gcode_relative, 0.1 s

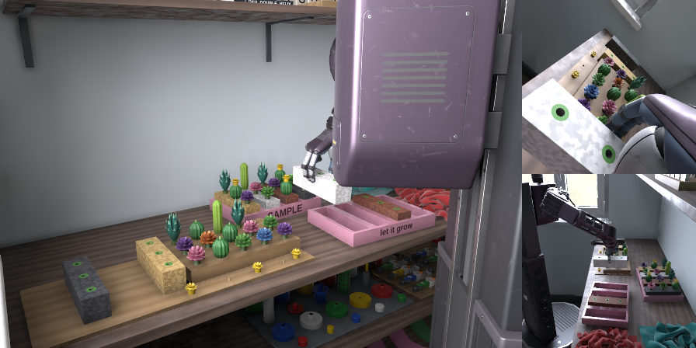R 137 -472 946, 5 -4 -100, 82 58 1, 42, tips 13 12 104, 20 66 105, 6 67 105, -8 36 47, -18 35 43. Base. Camera 142 566 1227, 13 -96 -26, -99 -13 -2

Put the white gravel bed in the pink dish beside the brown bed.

G91 G1 X-18.1 Y-14.7 Z-4.3 A-0.2 B-0.1 C-0.1 S27.2
